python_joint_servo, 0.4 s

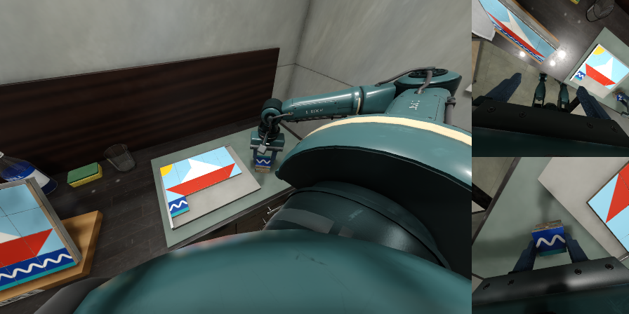R joints 53 95 -73 122 -99 72 -99, 307 -425 54, 0 -1 -100, 79 62 -1, 54. L joints 122 27 -94 82 -63 105 -122, 462 122 375, 0 0 -100, 1 -100 0, 110. Torso joints 441. Base. Head -45 46. Camera 87 -57 500, 49 -49 -72, -70 -71 0
right.servo_j([0.929, 1.661, -1.266, 2.127, -1.721, 1.262, -1.735])
right.gripper.move(0.054)
left.servo_j([2.132, 0.474, -1.633, 1.423, -1.096, 1.837, -2.138])
left.gripper.move(0.110)
torso.move(0.441)
base.move(0.000, 0.000, 0.000)
head.move(-0.779, 0.802)

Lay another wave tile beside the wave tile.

right.servo_j([0.945, 1.627, -1.231, 2.162, -1.719, 1.323, -1.507])
right.gripper.move(0.045)
